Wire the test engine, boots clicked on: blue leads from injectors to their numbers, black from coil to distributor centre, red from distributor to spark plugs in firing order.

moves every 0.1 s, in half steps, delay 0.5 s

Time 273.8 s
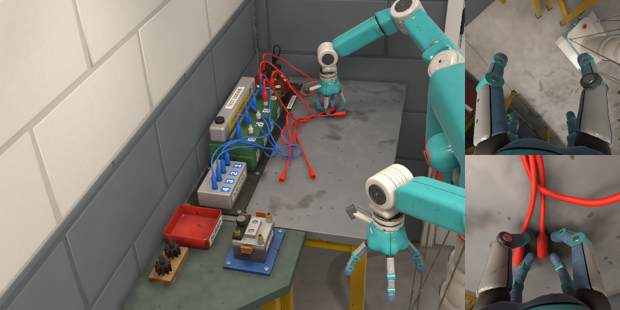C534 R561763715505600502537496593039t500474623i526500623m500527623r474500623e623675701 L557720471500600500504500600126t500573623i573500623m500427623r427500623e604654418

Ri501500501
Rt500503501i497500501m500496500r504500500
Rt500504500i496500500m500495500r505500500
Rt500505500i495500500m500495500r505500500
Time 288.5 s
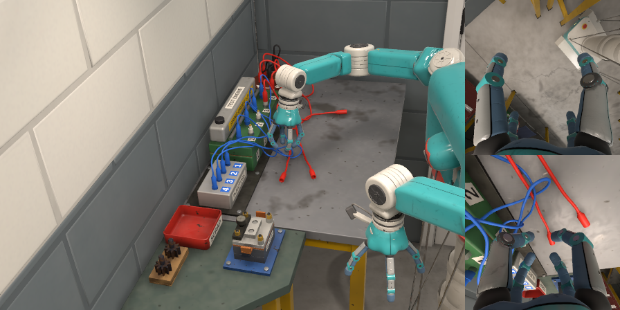C534 R516744631488599488521491403039t500474623i526500623m500526623r474500623e581701682 L557720471500600500504500600126t500573623i573500623m500427623r427500623e604654418

R502500499500500500500
R503498500
hold
hold
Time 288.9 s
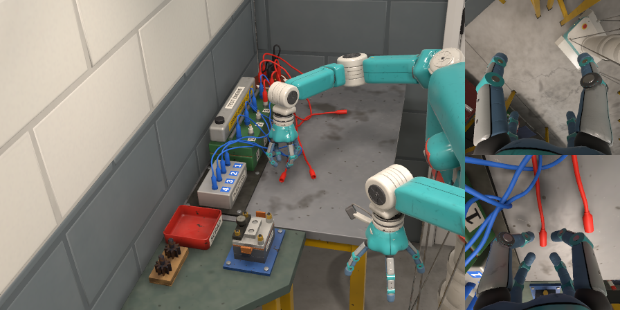C534 R514753623494599485544489411039t500474623i526500623m500526623r474500623e576706674 L557720471500600500504500600126t500573623i573500623m500427623r427500623e604654418

R502512499
R502528499499500498500
R502536499
R502532499
R500522497
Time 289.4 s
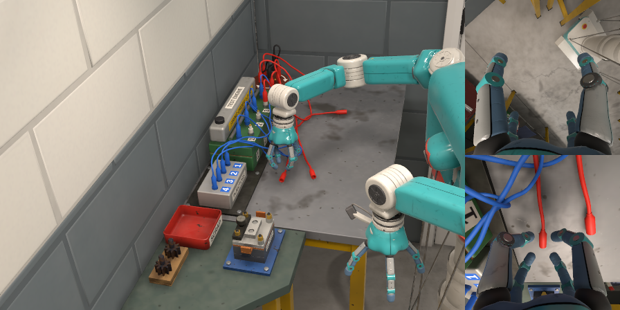C534 R514754623494599485545489411039t500474623i526500623m500526623r474500623e576707674 L557720471500600500504500600126t500573623i573500623m500427623r427500623e604654418

R500512497
hold
hold
Rt500503500i497500500m500496500r504500500
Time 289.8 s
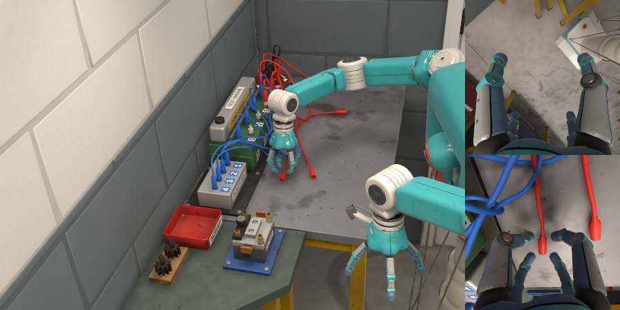C534 R514759623495599485545488411039t500474623i526500623m500526623r474500623e576709673 L557720471500600500504500600126t500573623i573500623m500427623r427500623e604654418

Ri496500500
Rt500504500m500496500r505500500
Rt500503501i496500501m500495500r505500500
Rt500503501r505500500
Rt500503501i496500501m500495500r505500500
Rt500504500i495500500m500495500r505500500
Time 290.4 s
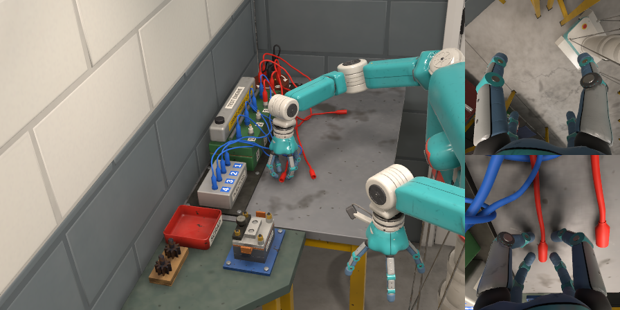C534 R514762622495599485545489411037t500475623i526500623m500526623r474500623e576711673 L557720471500600500504500600126t500573623i573500623m500427623r427500623e604654418

Rt500505500i495500500m500495500r505500500
Rt500505500i495500500m500501500r500500499
Rt500504500i495500500m500501499r499500499
Rt500505500i495500500
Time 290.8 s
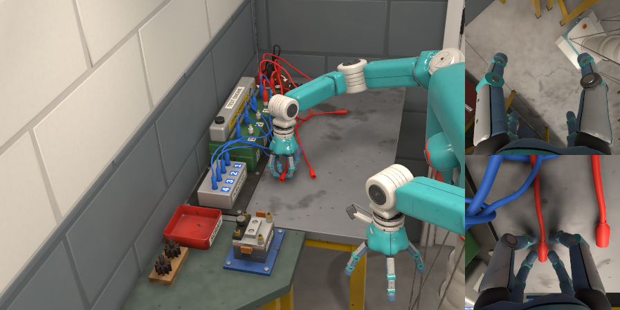C534 R514762622495599485545489411027t500480623i521500623m500520623r480500623e576711673 L557720471500600500504500600126t500573623i573500623m500427623r427500623e604654418

Rt500503499i495500498m500493498r506500498
Rt500511493i483500490m500481491r519500491
Rt500519488i473500481m500470483r529500483
Rt500521486i470500478m500469479r530500480
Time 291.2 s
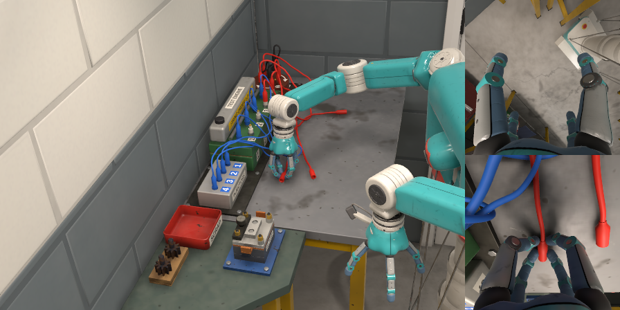C534 R514763622495599485545489411019t500485623i516500623m500518624r482500624e576711673 L557720471500600500504500600126t500573623i573500623m500427623r427500623e604654418

hold
Ri472500479
Rm500470480
hold
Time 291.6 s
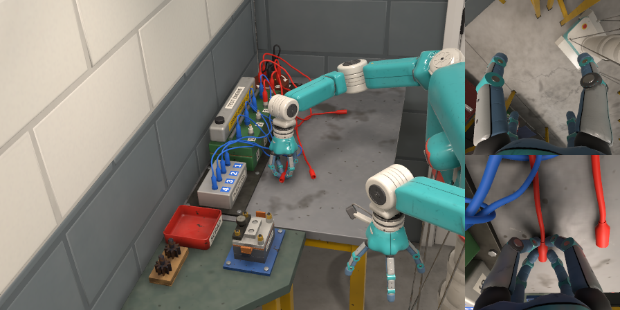C534 R514763622495599485545489411016t500488623i513500623m500517623r484500622e576711673 L557720471500600500504500600126t500573623i573500623m500427623r427500623e604654418

R503498500
R503486500
R501470502502498503500
R497450502508490511500t500514491i479500486m500477487r522500487
R498440504516480521500t500514492i480500487m500478488r521500488
R496436511525472529500
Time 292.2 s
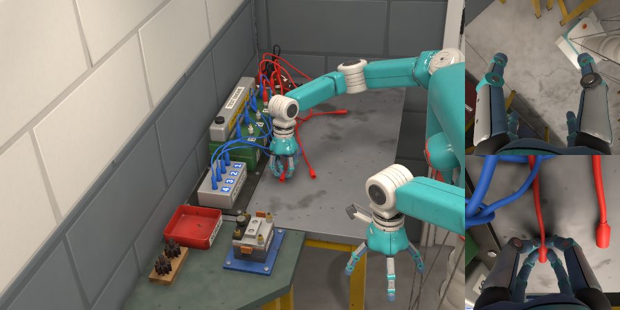C534 R514763622495599485545488411014t500489622i512500622m500516622r485500622e576711673 L557720471500600500504500600126t500573623i573500623m500427623r427500623e604654418

R492438513531466534500
R491442514535464536500
R491448517539464535500
R489452518543464533500
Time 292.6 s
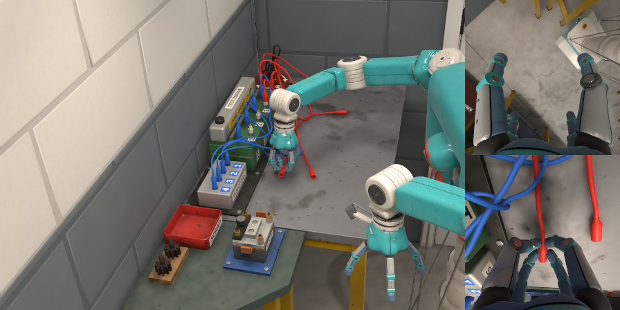C534 R514756623490599488550495414014t500489622i512500622m500516622r485500622e576708674 L557720471500600500504500600126t500573623i573500623m500427623r427500623e604654418

R488454517546464531500
R487458520550466530500
R487460520552468528500
R486460521553472527500
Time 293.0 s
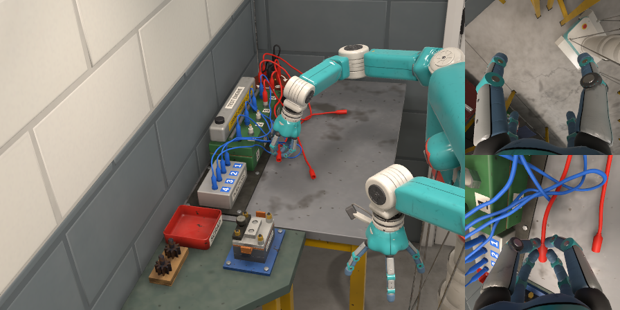C534 R512743626466594506567529432014t500489622i512500622m500516623r485500622e577700677 L557720471500600500504500600126t500573623i573500623m500427623r427500623e604654418

R483460523555474526500
R481462525557478522500t500516490i477500484m500475485r524500485
R479464529559482521500t500518488i474500481m500472482r527500482
R474468532559484521500t500520487i472500479m500470480r529500480
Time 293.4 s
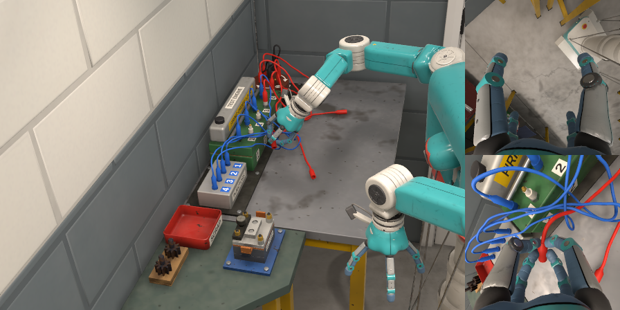C534 R508734631441577525570564467014t500489622i512500622m500516623r485500622e577694679 L557720471500600500504500600126t500573623i573500623m500427623r427500623e604654418

R469470536556486518500
R466480541551490514500
R465490539542494513500
R472502529530496510500
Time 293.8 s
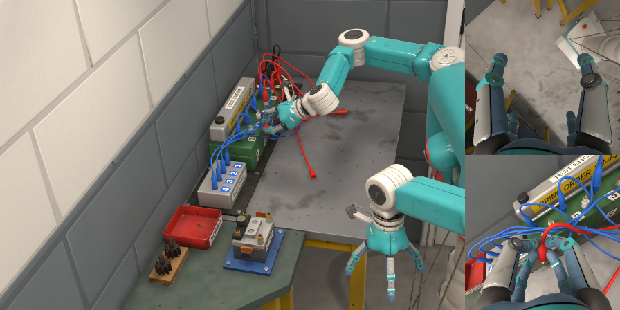C534 R503725636424551540559580511014t500489622i512500622m500516622r485500622e577690679 L557720471500600500504500600126t500573623i573500623m500427623r427500623e604654418

R482508519516498505500
R492506509507500502500t500517489i475500483m500473483r526500483
Rt500513492i480500487m500478487r521500488
R502496499500500500500
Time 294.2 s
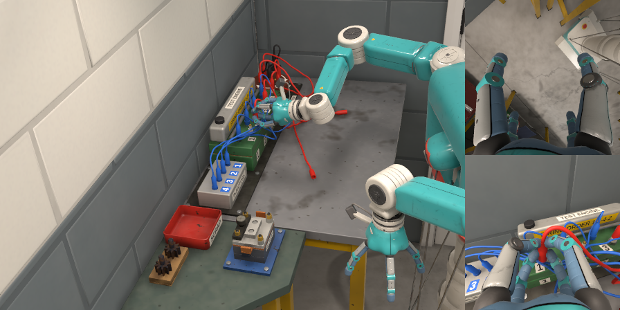C534 R496720645415523548547575547014t500489622i512500622m500516622r485500622e577687679 L557720471500600500504500600126t500573623i573500623m500427623r427500623e604654418

Rt500514492
R503498500
R503504500498500497500
R504510499495500494500
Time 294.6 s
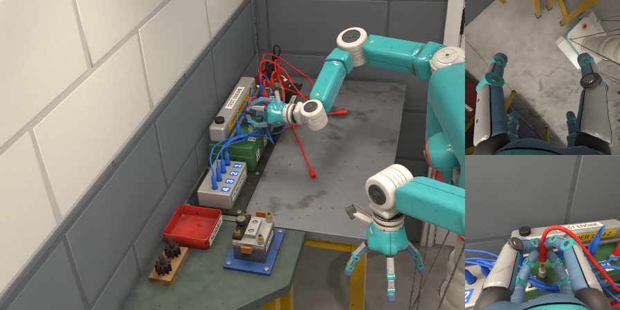C534 R492721648414514549543570556014t500489622i512500622m500516622r485500622e577689679 L557720471500600500504500600126t500573623i573500623m500427623r427500623e604654418

R504514499
R502516499
R502516499
R502514499
R503514500
